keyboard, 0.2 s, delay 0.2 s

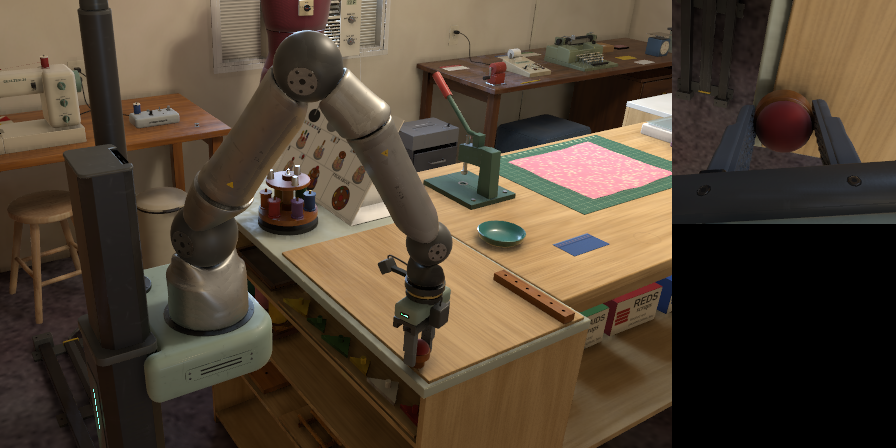R 169 751 1026, 0 100 0, 64 0 77, 43. Base. Camera 786, 1 44 90, 100 -3 0

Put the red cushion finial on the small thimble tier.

> a2 r18 w4 q2 x11
